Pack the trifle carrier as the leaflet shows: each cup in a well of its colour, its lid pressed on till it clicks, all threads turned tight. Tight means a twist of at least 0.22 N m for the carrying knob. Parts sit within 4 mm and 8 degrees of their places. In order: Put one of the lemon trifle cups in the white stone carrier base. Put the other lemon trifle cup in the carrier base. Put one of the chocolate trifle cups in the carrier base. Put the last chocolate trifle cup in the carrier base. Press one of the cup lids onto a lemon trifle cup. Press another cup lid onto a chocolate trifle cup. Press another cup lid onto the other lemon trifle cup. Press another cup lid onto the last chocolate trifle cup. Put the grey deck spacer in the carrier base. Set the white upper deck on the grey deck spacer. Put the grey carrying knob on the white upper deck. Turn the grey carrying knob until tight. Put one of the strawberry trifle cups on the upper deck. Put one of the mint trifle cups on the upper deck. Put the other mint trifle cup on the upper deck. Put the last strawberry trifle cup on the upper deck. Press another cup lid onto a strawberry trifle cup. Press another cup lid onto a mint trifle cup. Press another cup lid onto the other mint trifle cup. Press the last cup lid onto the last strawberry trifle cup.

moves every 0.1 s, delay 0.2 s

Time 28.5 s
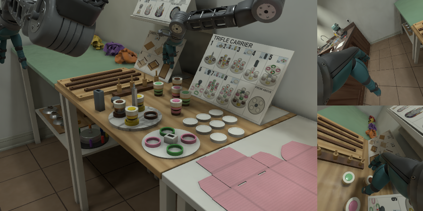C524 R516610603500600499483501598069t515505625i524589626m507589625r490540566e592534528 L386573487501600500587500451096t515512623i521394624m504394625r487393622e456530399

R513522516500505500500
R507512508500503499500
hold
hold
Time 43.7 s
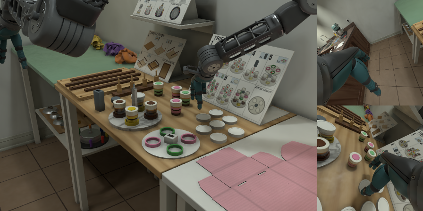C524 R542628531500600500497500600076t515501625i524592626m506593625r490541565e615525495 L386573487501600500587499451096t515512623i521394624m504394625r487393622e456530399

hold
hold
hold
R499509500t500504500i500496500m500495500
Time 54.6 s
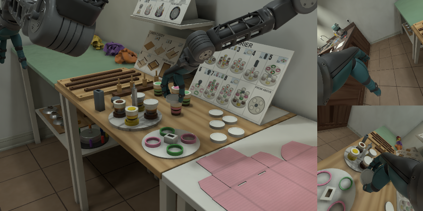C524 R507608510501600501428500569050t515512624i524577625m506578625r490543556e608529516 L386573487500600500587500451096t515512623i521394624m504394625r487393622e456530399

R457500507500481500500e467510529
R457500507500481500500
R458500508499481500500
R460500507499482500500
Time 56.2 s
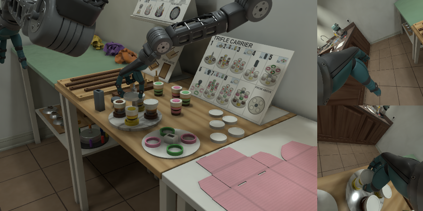C524 R475611516501600500403501526050t515512624i524577625m506578625r490543556e582535534 L386573487501600500587500451096t515512623i521394624m504394625r487393622e456530399

R500521500t503528494
R500517500
R500513501
R500509500
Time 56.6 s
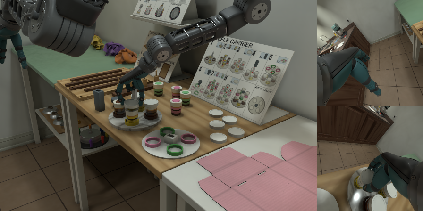C524 R475619516501600500403501526050t515513624i524577625m506578625r490543556e580536531 L386573487500600500587500451096t515512623i521394624m504394625r487393622e456530399

R500507500
R501506500
R502507500
R503508499
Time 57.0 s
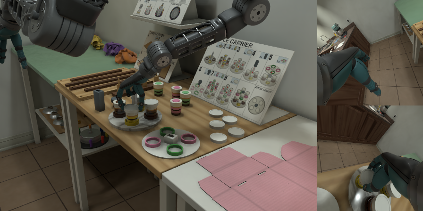C524 R475622516501600500403501526050t515513624i524577626m506578625r490543556e579537530 L386573487501600500587500451096t515512623i521394624m504394625r487393622e456530399

R504509499
R504509499
hold
hold
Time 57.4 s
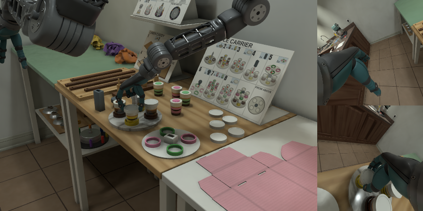C524 R475623516500600499403500526050t515513624i524577625m506578625r490543556e579537530 L386573488500600500587500451096t515512623i521394624m504394625r487393622e456530399

R503506499t501514499i499493499m500494499
R502504499t501500500i500500501m500499500
R502502499t500498500i500502500m500502500e499500502
R502501499t500496500i500504500m500504500e499499502
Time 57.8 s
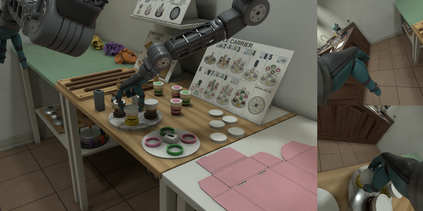C524 R475623516501600499403501526051t515512624i524578626m506578625r490543556e579537530 L386573487501600500587500451096t515512623i521394624m504394625r487393622e456530399

R501499500t500491500i500511499m500510500r500499502e500499501
R500497499500501500500t500489500i500515499m500515500r500499505e501499500
R502489497500503500500t500493500i500510500m500510500r500499505
R508481492501506500500t501498500i499503500m500504500r500499506
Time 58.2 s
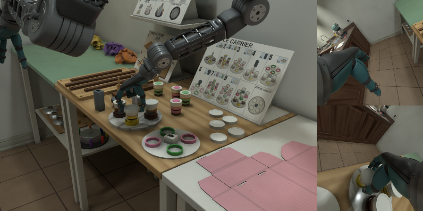C524 R475623516501600500404501527075t514501624i524592625m506592625r490542559e579537530 L386573487501600500587500451096t515512623i521394624m504394625r487393622e456530399

R520479485501511500500r500499505
R531482479500515500500i500499500m500499500r500499504
R541488482500518500500
R546493489500519500500e539491474
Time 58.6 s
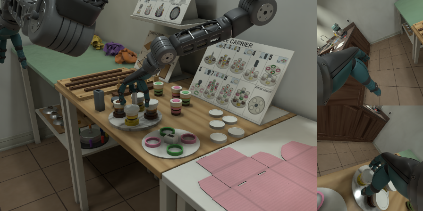C524 R484615509501600500409501542077t515501624i524593625m506593625r490540565e588537524 L386573487501600500587499451096t515512623i521394624m504394625r487393622e456530399

R550497494500519500500e539487478
R551498497501518500500e538485479
R551500498501518499500e536483478
R550502499500519499500e532482479
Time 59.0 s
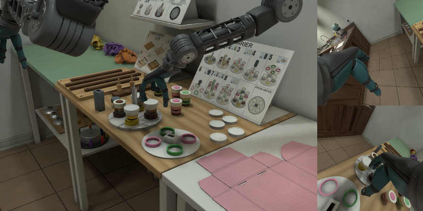C524 R505613507500600500423500564077t515501624i524593625m506592625r490540565e604532514 L386573487501600500587499451096t515512623i521394624m504394625r487393622e456530399

R550506502500519500500e529481481
R550509503500519500500e526481482
R549512506501519499500e522483483
R547515507501519499500
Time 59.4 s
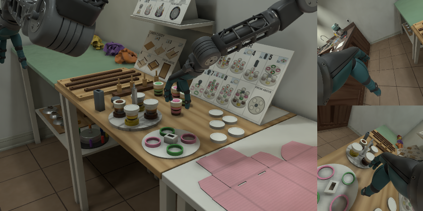C524 R522615507500600499440501580077t515501624i524593625m506592625r490540565e616524506 L386573487501600500587499451096t515512623i521394624m504394625r487393622e456530399

R546519508500518500500
R545521510500518500500
R542523512500518500500
R537522511501517500500
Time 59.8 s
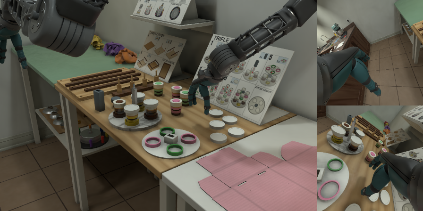C524 R544623511500600500466500594077t515501624i524593625m506592625r490540565e623519500 L386573487501600500587499451096t515512623i521394624m504394625r487393622e456530399

R529519509501513499500
R520514506500508499500
R510508504500504500500
hold
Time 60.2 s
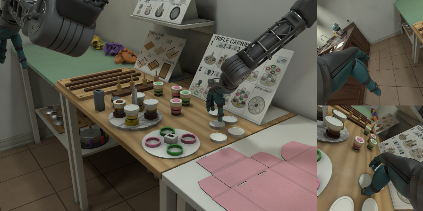C524 R555630515501600500482500598077t515501624i524593625m506592625r490540566e623518496 L386573487501600500587500451096t515512623i521394624m504394625r487393622e456530399

hold
hold
R500508500t500507500i500495500m500495500e495505503
R500517500
R500520500t500506500i500495500m500495500
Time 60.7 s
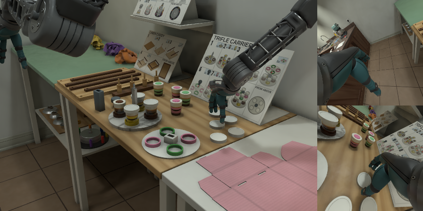C524 R555631515500600500483500598076t515501624i524592625m506592625r490540566e623518496 L386573487501600500587499451096t515512623i521394624m504394625r487393622e456530399

R500517499t499506500i500495500m500495500
R500511500t499505500i500495500m500495500
R500506500t500505500i500495500m500495500
Rt500504500i500495500m500495500
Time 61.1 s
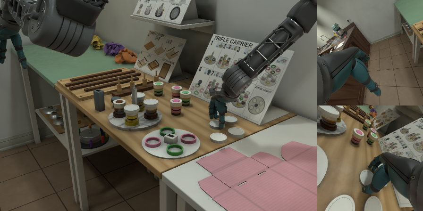C524 R555638515500600501483500598058t515511624i524584625m506584625r490540566e619522496 L386573487500600500587500451096t515512623i521394624m504394625r487393622e456530399

Rt500504500i500495500m500495500
Rt500499500i499500500m501500500
Rt501510500i499497500m500497500r500500499
R500499500t501520497i499492499m500492498r500500497
Rt502527495i499487498m500488497
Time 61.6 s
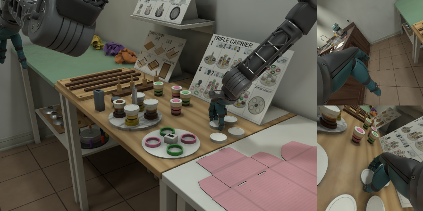C524 R555639515500600501483500598054t515512624i524581625m506581625r490540565e619522496 L386573487501600500587500451096t515512623i521394624m504394625r487393622e456530399

R500499501r500500497
R499497501t502526495i499485498m500486497r500500497
R496488501500499500500
R492479501500497500500i499486498r500500497
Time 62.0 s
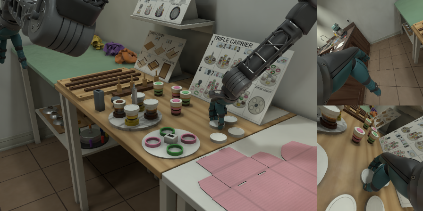C524 R555639515501600501483500598050t515515624i524580625m506581625r490540562e619522496 L386573487501600500587500451096t515512623i521394624m504394625r487393622e456530399

R484468503500494500500
R476460505500491500500r500501497e511489515
R470455506500490500500e510490519
R469454506500490500500e507492519
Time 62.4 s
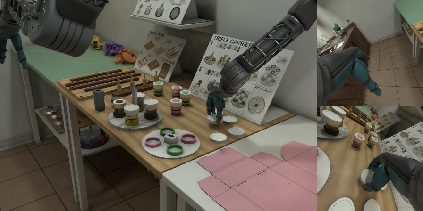C524 R550629516500600500477500597050t515514624i524579625m506580625r490540558e623518499 L386573487501600500587499451096t515512623i521394624m504394625r487393622e456530399

R469453505500490500500r500501499e505493518
R469453506500489500500e503495519
R467455507500489500500e499499519
R463459508500490501500e493505519
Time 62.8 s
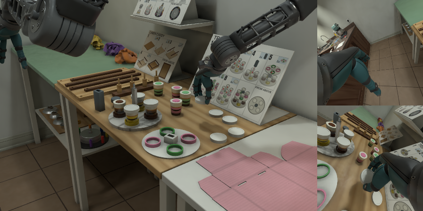C524 R536607518501600500461500592050t515514624i524579625m506580625r490542556e625515507 L386573487501600500587500451096t515512623i521394624m504394625r487393622e456530399

R457469509500490501500
R451480509500490500500
R446490510500489500500
R444497510500489500500e461530515
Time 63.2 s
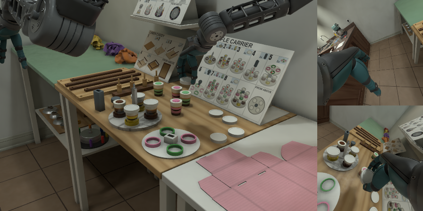C524 R519594522501600500448500585050t515514624i524579625m506580625r490542556e619520513 L386573487500600500587500451096t515512623i521394624m504394625r487393622e456530399

R445500512500490500500e458527516
R444500511500490500500e456524515
R444500511500489501500e455521514
R444501511500489501500e454518513
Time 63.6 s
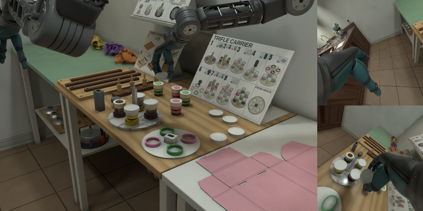C524 R499593526501600500437500578050t515514624i524579625m506580625r490542556e602532519 L386573487500600500587500451096t515512623i521394624m504394625r487393622e456529399

R446505511500490500500e454515513
R447510510499490500500
R454521509500490500500
R463528508500491501500
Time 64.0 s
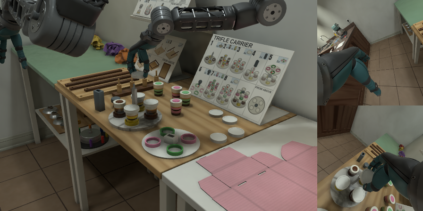C524 R477595530501600501427500568050t515514624i524579625m506580625r490542556e583538524 L386573487500600500587500451096t515512623i521394624m504394625r487393622e456530399

R475529505500493501500
R484523503500495501500
R492517501
R498513500
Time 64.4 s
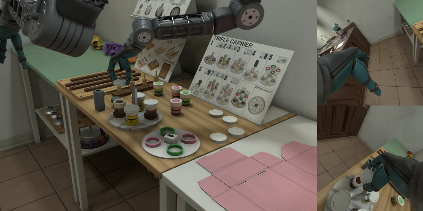C524 R463605533501600500419500559050t515514624i524579625m506580625r490542556e572540526 L386573487500600500587500451096t515512623i521394624m504394625r487393622e456530399

R500508500
R501506500
hold
hold
